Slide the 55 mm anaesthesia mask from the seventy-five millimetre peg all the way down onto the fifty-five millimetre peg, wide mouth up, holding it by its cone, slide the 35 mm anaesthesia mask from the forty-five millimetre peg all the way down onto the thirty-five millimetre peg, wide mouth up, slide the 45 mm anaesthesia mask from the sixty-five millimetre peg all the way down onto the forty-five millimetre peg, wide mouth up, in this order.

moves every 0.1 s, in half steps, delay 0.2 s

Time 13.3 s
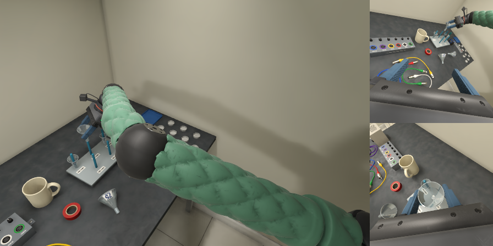C540 R403664416439571464449499586054e487584326 L416638278486552584590471533110e461698151

R528512462
R519508476
R509502489
hold
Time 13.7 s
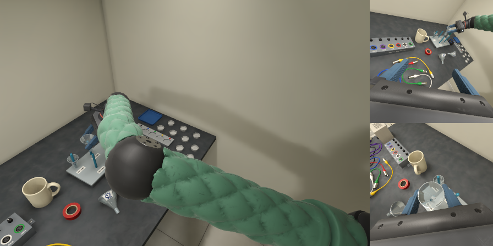C540 R410667405439571464449499586054e486582314 L416638277486552584590471533110e461698151

hold
hold
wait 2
R506500500498500501500
R506502500
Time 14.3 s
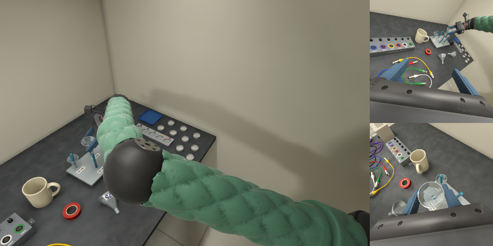C540 R411667404439571464448500586054e486582312 L416638277486552584590471533110e461698151

R504506502e497512518
R504508502
R504512502
R503518500
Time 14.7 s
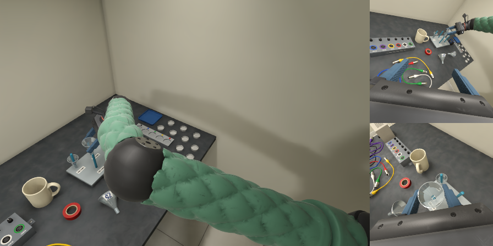C540 R411669404439570463448500586054e486581313 L416638277486552584590471533110e461698151

R503532500
R503546500
R503560503
R503568503e487552525
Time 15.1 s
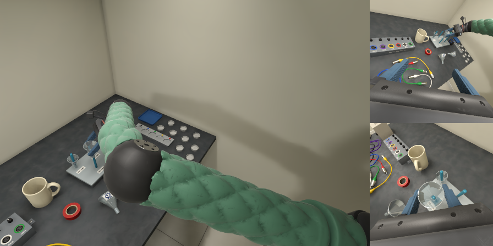C540 R411675403439570463448500586054e485584314 L416638277486552584590471533110e461698151

R503560500e488548526
R503542500e492540521
R504524502
R504512502
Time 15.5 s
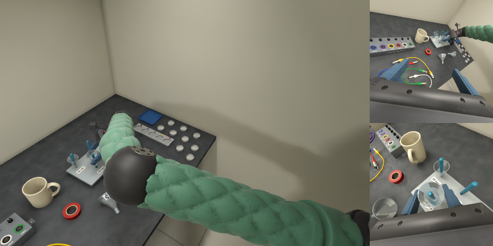C540 R411689404439570463448500585054e483591317 L416638278486552584590471533110e461698151

R503504500
hold
hold
hold
R504498502500500500517
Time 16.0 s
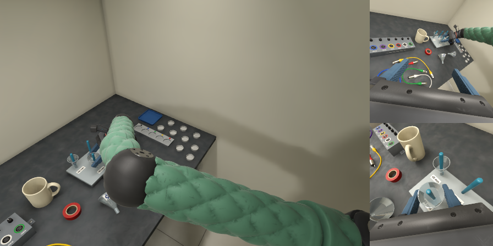C540 R411691403439570463448500586054e482594317 L416638277486552584590471533110e461698151

hold
hold
hold
hold
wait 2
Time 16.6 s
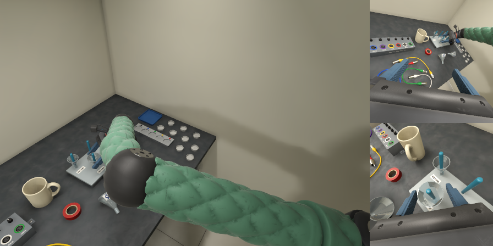C540 R411692404439571463448500586071e482594317 L416638277486552584590471533110e461698151

hold
hold
R503490500
R503482500
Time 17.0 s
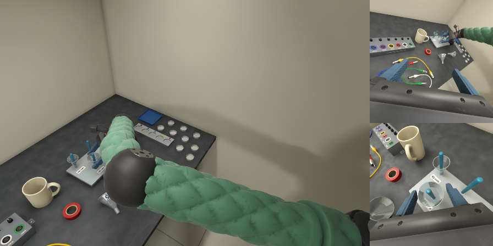C540 R411691404439571463448500586071e483594317 L416638277486552584590471533110e461698151

R501464502
R501446502
R502434506500502500500e507478505
R502438511498504501500
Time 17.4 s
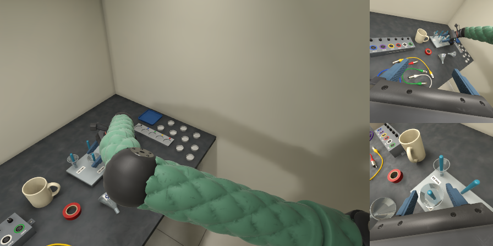C540 R411688404439571463448500586071e483592316 L416638277486552584590471533110e461698151

R502456530498510504500
R501476550498520507492
R500490569497528508500
R500494582498532510484
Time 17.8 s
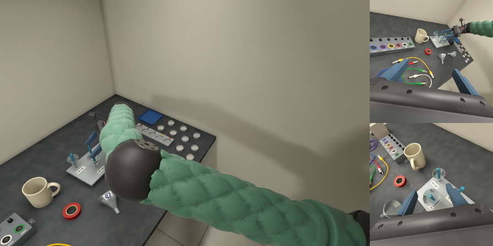C540 R411676407437570466452499588071e485585316 L416638277486552584590471533110e461698151

R501494589498534510500e505516554
R501494589496536511496e505516554
R503496588498536513500e504520550
R502502581499532511500e501528547
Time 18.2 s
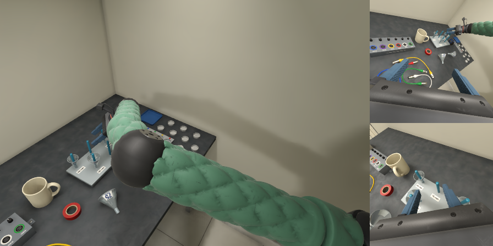C540 R411675424426565480473499596055e486585324 L416638278486552584590471533110e461698151

R501512565499526508500e500532540
R501522547498520507500
R503526524
R502524509501504502500
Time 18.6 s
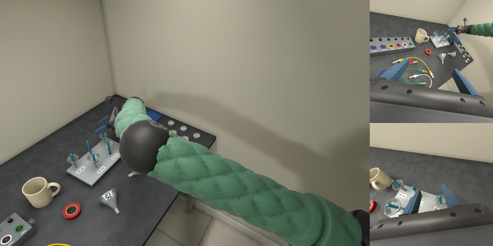C540 R410676441419559497496500600051e487587333 L416638277486552584590471533110e461698150

R501516502
R503508500
hold
hold
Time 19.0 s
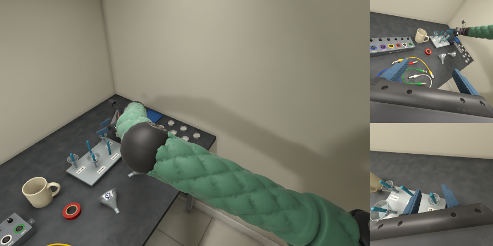C540 R410681444418557501501500600051e487590335 L416638278486552584590471533110e461698151

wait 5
R502498499
hold
hold
hold
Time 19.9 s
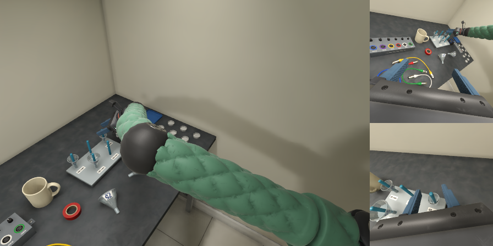C540 R410682444418557501501500600051e487591335 L416638277486552584590471533110e461698150

R503500500
R503508500
R503522500
R503536500
R503542500e488558511
R503540500e483572502
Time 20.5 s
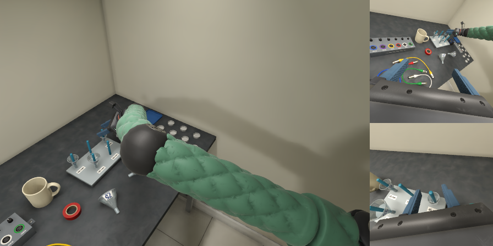C540 R410684444418557501501500600051e486593335 L416638277486552584590471533110e461698150

R502528499e487558501
R502512499e494536505
hold
hold
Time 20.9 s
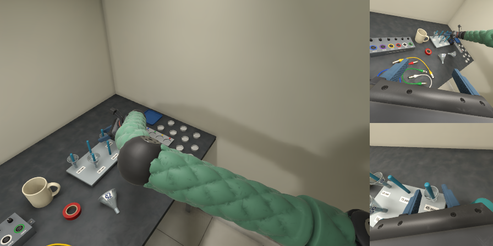C540 R410693444418557501501500600051e484602334 L416638278486552584590471533110e461698150

R503498500500500500480
hold
hold
hold
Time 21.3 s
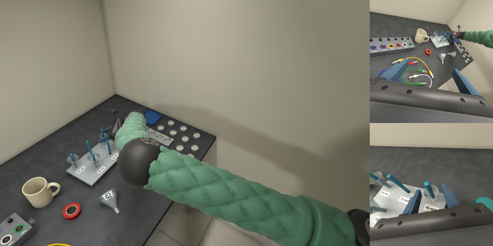C540 R410693444418557501501500600051e484602334 L416638277486552584590471533110e461698150

R503498500498500501495
hold
hold
hold
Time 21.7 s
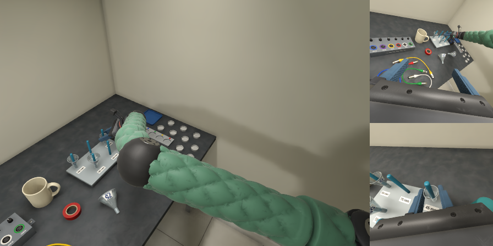C540 R410693444418557501501500600034e484602334 L416638277486552584590471533110e461698150

R503490500
R503478500
R501452502
R503426500
R503410500e509464498
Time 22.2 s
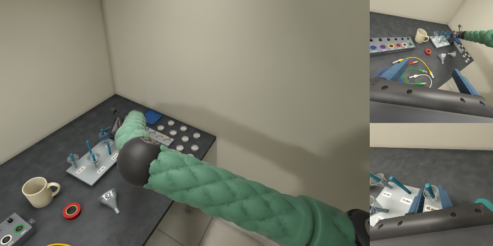C540 R410691444418557501501500600034e484601334 L416638278486552584590471533110e461698150

R502404499
R506418495
R511444488
R519470476
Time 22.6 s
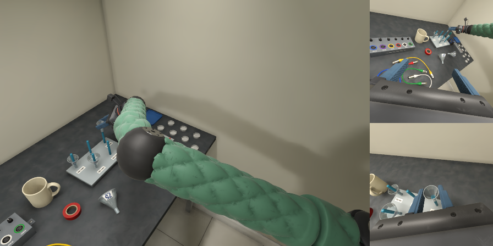C540 R410671444418557501501500600034e486591331 L416638277486552584590471533110e461698150

R528488459
R536502447e494494460
R539506442499500498500e496494459
R535512448e494502463
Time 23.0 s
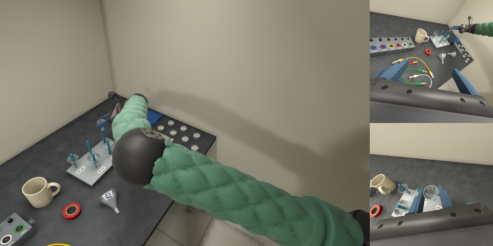C540 R415666437418557501501500600034e486585324 L416638278486552584590471533110e461698151

R528514459e493510474
R520508477
R512502489
R505498496
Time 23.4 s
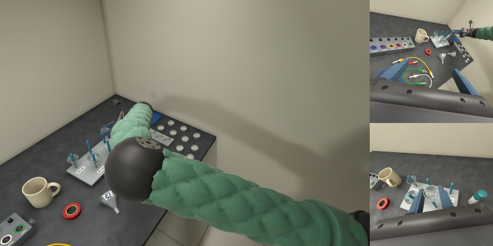C540 R421669426418557501502500600034e486582314 L416638277486552584590471533110e461698151

hold
hold
hold
hold
hold
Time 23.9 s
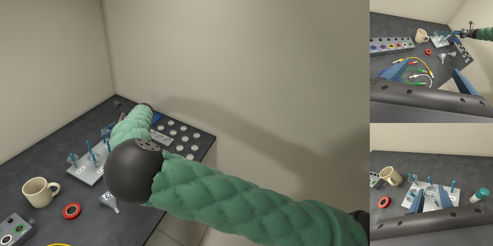C540 R422669425418558501501501600034e486582312 L416638277486552584590471533110e461698151

hold
R503498503
R504498505
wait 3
R502500499
